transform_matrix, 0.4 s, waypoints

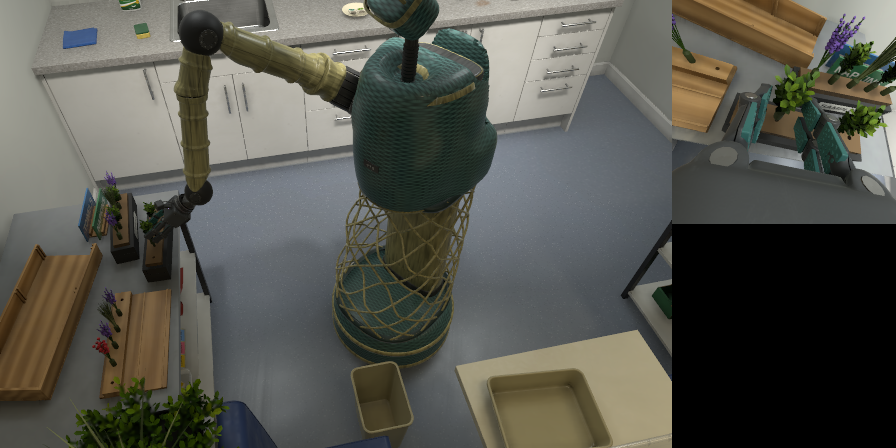R 758 -452 158, 61 -45 -65, -59 -80 0, 41. Base. Camera 1156 790 1463, -47 -47 -74, -69 72 -2
matrix: 0.518 -0.595 0.615 0.758 -0.385 -0.804 -0.453 -0.452 0.763 -0.002 -0.646 0.158; gripper: 0.041
base: 0.000 0.000 0.000

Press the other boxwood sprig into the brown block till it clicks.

matrix: 0.518 -0.595 0.615 0.759 -0.385 -0.804 -0.453 -0.452 0.764 -0.002 -0.645 0.139; gripper: 0.032
